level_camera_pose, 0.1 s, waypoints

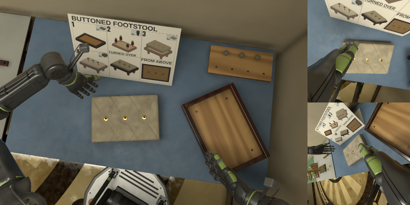R 143 883 -71, -99 14 1, 11 71 69, 29, tips 55 104 75, 27 144 97, 4 153 102, -18 144 97, -40 122 85. L -185 992 197, 65 49 -58, 29 -86 -41, 28, tips 56 -104 74, 27 -144 97, 4 -150 106, -18 -145 98, -40 -123 85. Base. Camera 1236, 0 98 18, 100 0 0
R536721232401514501511571569029t500500500i500500500m500500500r500500500l500500500 L454748299565549442529414459028t500500500i500500500m500500500r500500500l500500500 B500500500

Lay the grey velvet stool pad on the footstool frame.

R536721232401514501511571569030t500500499 Lt499499500i500501501m500497495l500501501 B492498524
